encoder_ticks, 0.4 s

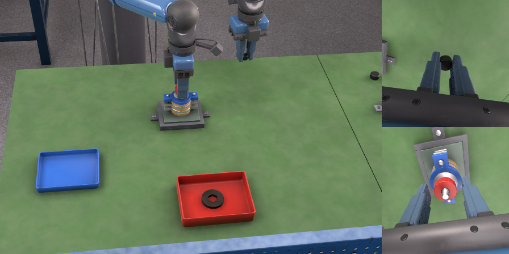R joints -9 3 96 0 -99 128, 449 -155 108, 0 0 -100, 87 -49 0, 50. L joints -22 7 93 0 -101 3, 450 66 122, 0 0 -100, 33 94 0, 19. Torso joints 817. Base. Camera 1344 -830 1059, -56 45 -70, 60 80 4
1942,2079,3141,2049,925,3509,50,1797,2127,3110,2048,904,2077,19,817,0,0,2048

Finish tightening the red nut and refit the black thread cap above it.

1972,2080,3209,2050,856,3394,90,1789,2129,3109,2048,903,2085,0,817,0,0,2048
